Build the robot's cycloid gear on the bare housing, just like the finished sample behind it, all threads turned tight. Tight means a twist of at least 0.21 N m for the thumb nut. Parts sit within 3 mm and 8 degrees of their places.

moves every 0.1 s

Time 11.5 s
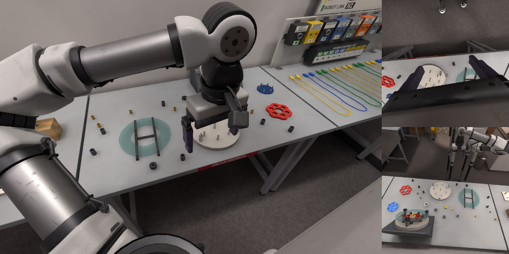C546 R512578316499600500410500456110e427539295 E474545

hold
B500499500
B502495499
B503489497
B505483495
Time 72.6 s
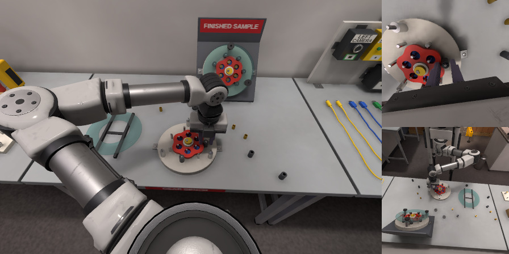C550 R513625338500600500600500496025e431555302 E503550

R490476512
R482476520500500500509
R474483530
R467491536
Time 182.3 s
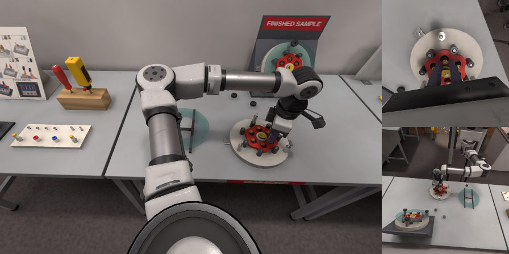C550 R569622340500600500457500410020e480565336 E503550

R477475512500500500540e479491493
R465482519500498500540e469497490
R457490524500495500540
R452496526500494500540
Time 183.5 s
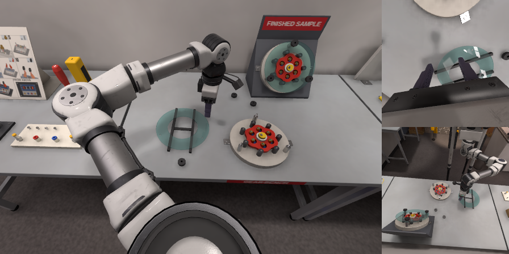C550 R514616370500600500478500403062e443564317 E503550

R452501527500493500500
R454506525500493500500
R458512522500494500500
R469519516500494501500
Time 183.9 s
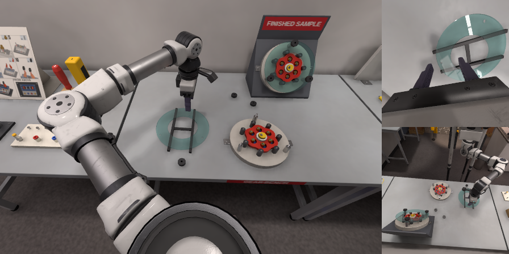C550 R496619379500600499487499401062e438566313 E503550

R481523510501494501500
R492519505501496500500
R497513502
R500506501
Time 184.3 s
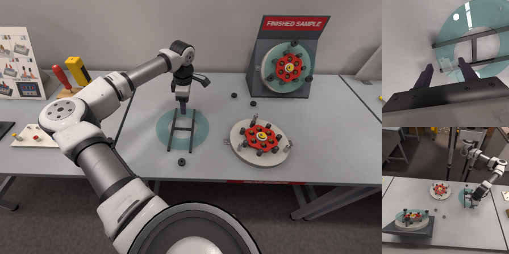C550 R493626381500600500491500400062e436569311 E503550

hold
R500500500
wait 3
R500506499
R500512499
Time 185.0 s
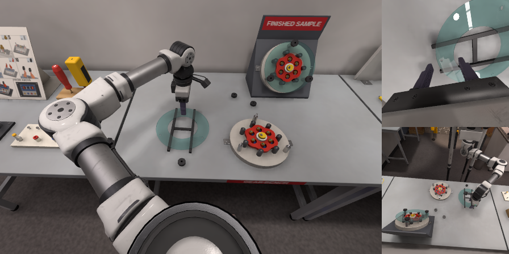C550 R493626381500600500491500400062e436570311 E503550

R500515499e501511502
R500513500
R501509500
R500506500
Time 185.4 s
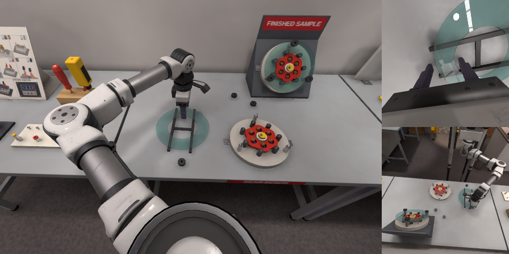C550 R493632381500600500491500400062e436573311 E503550

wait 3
R500500500500500500460
R500500500500500500460
R500500500500500500460
hold
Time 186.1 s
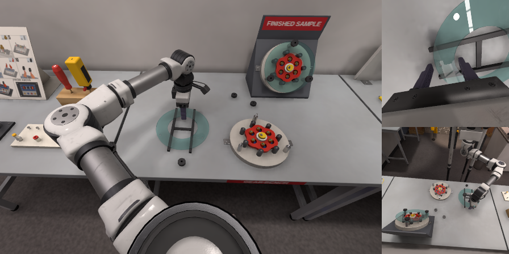C550 R493632381500600500491500400062e436574311 E503550

hold
R500500500500500500460
R500500500500500500490
R500500500500500500490
R500500500500500500490
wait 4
R500491500
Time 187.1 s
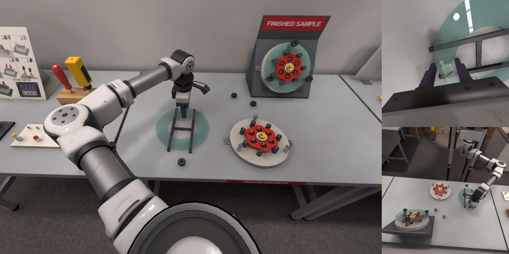C550 R493632381500600500491500400046e436574311 E503550

R501480500
R503467499
R509461498
R523461495
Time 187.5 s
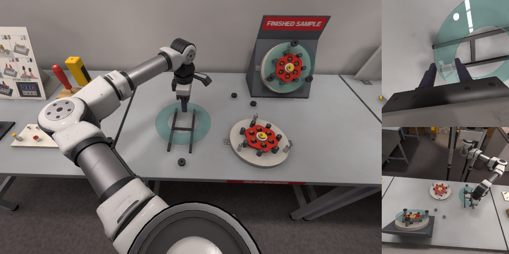C550 R494621381500600501491501400046e437568312 E503550

R537468491499499500500
R548480488
R554491488499499500500
R556498487499499500500
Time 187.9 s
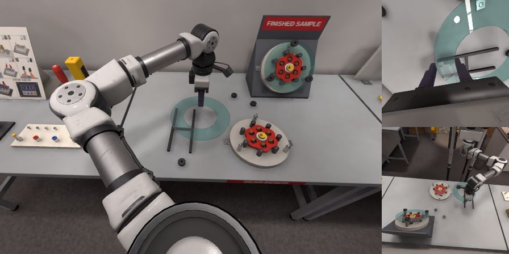C550 R512612377500600500493500400046e445562318 E503550

R556500487
R556500487500499500500
R556499487500499500500
R556499486
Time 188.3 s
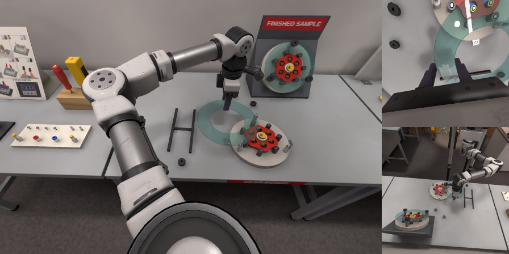C550 R535612372500600500495500400046e458561327 E503550

R555500486499499500500e539502519
R553502487
R548505489499499500500
R537509491500499500500
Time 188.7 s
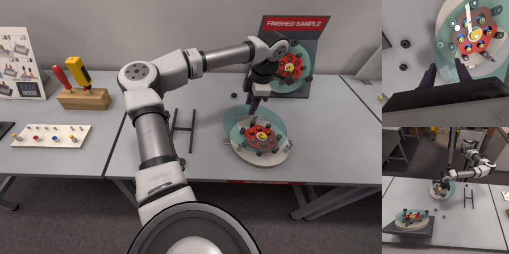C550 R554613367500600500496500400046e474561334 E503550

R525512494
R513511497500499499500
R506508499
hold
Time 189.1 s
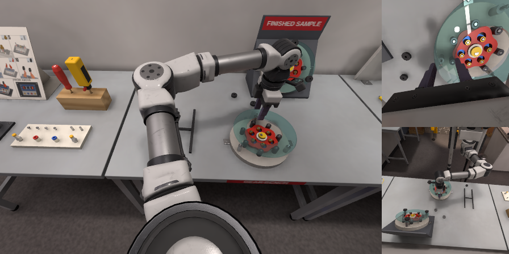C550 R564618365500600500497500400046e479563335 E503550

hold
hold
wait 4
R500501500
R499503500499501500500
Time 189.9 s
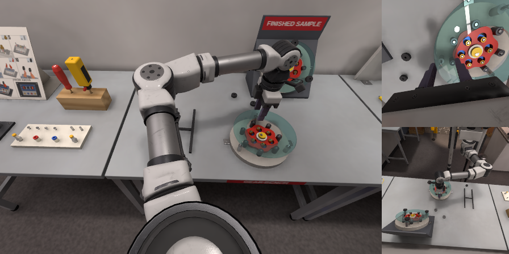C550 R564618365500600500497500400046e479563336 E503550

R499504500
R499505500
R500505500
R500506500
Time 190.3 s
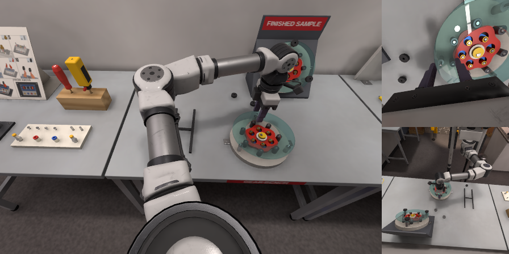C550 R563621365500600500497500400046e479564336 E503550

R500506500
R500506500
R500505500
R500505500
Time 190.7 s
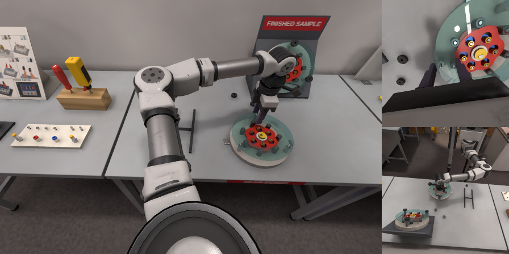C550 R563623365500600500496500400046e479566336 E503550

hold
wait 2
R500501499500500500510
R500501499500500500508
hold
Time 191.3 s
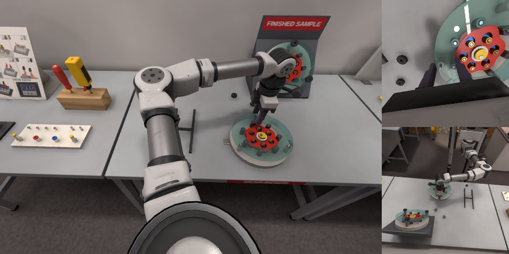C550 R563624365500600500496500400046e479566336 E503550

hold
hold
hold
R498495500
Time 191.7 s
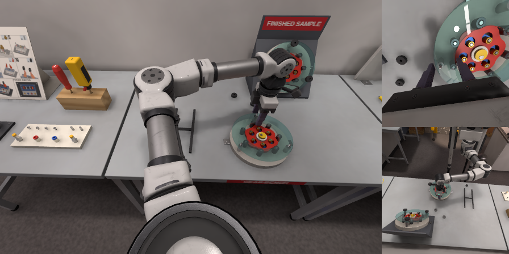C550 R563624365500600500496500400054e478566336 E503550

R496486498
R487481493
R476481486
R464486479500498500489
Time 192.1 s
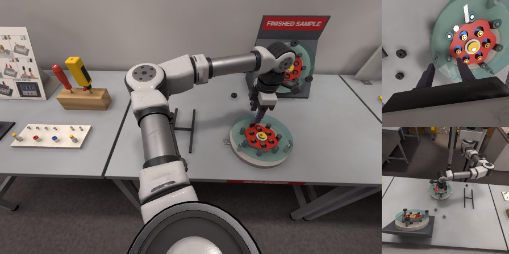C550 R558618362500600500496500400054e473563334 E503550

R455492474500494500500
R450497471500490500500
R448499470499489501500
R448500469499489501500
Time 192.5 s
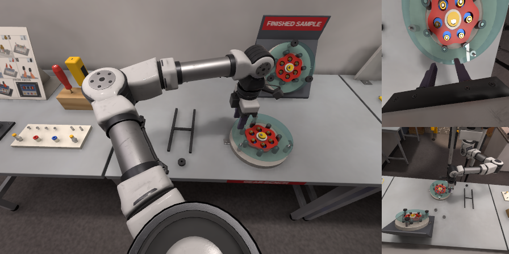C550 R539615351500600501508501400043e453561324 E503550

R448500470499489500500
R448500470499489500500e452504459
R449500470499489500500e454505455
R449501469500489500500e457506450
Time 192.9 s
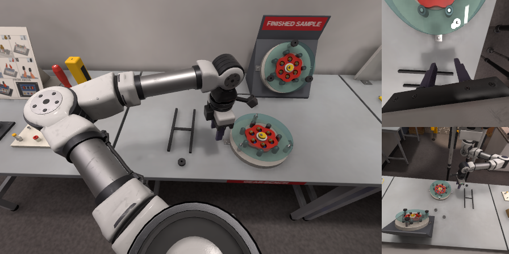C550 R518615338501600500523500403043e434561308 E503550

R448501470500489501500
R449504471499489501500
R453510473499489500500
R463517478499490500500
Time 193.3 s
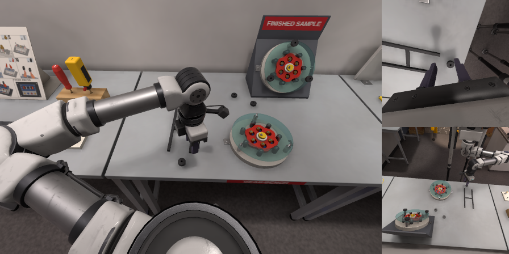C550 R498617326500600500537500407043e419564284 E503550

R475523486500490500500
R487523493499492501500
R495517497499495501500
R499509499
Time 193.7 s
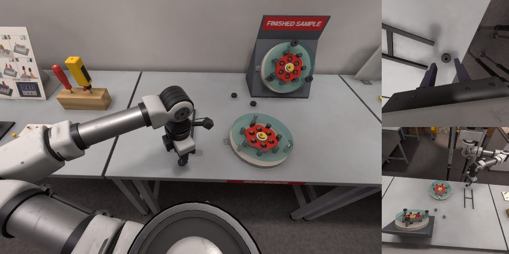C550 R491625322500600499547500412043e415568275 E503550

hold
hold
R500500500
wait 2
R501506499
R501513499
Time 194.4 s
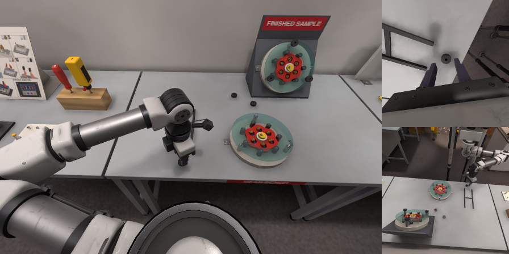C550 R491627322500600500548500412043e415569276 E503550

R501518499
R500518500
R500513500
R500507500
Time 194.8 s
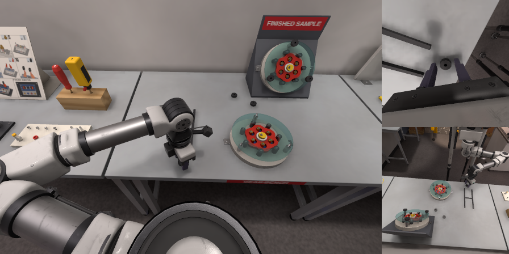C550 R492634322500600499548500412043e415572276 E503550

R500503500
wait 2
R500500500500500500460
R500500500500500500460
R500500500500500500460
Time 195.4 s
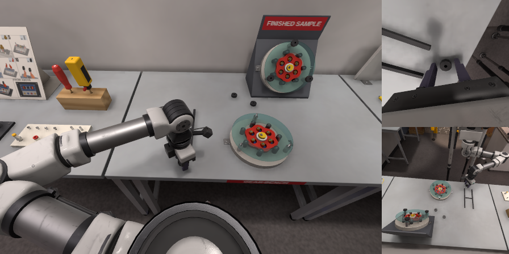C550 R492635322500600499548500412043e415572276 E503550

hold
hold
R500500500500500500473
hold
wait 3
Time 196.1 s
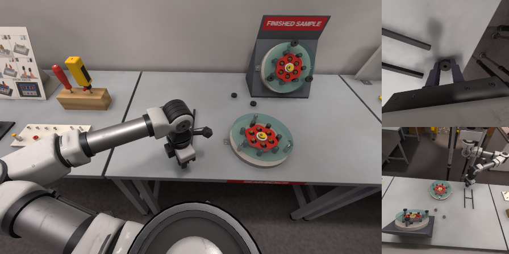C550 R492635322500600499548500412026e415572276 E503550

R500490500
R501479500
R504468500
R510462502
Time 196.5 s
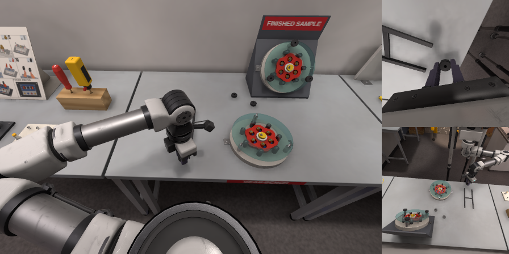C550 R493625322500600500548500412026e415568276 E503550

R524462505500499500500
R538468509500498500500
R550481511500497500500
R556493512500497499500e536489558
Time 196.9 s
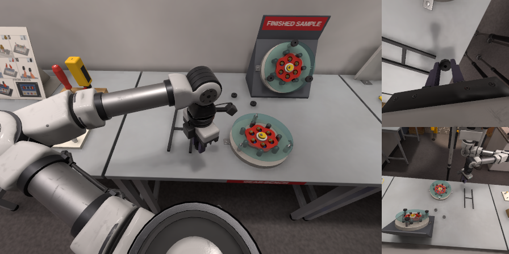C550 R509614326499600500550500414026e423559291 E503550

R558499512500497499500e541492557
R557500513500497499500e544492552
R554501512500497500500e545492546
R549503511500497500500
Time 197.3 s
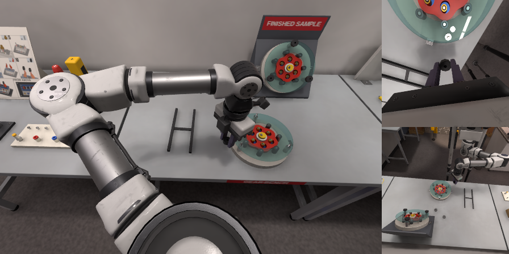C550 R531615331499600499554500416026e441556313 E503550

R541504509501497499500
R530506507501497499500
R518507504
R508506502
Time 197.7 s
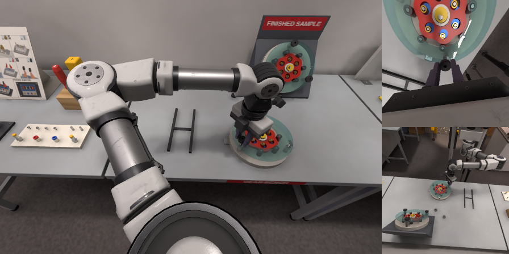C550 R542617333500600500557500418026e453555322 E503550

hold
R500501500
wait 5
R500501500
R500502499
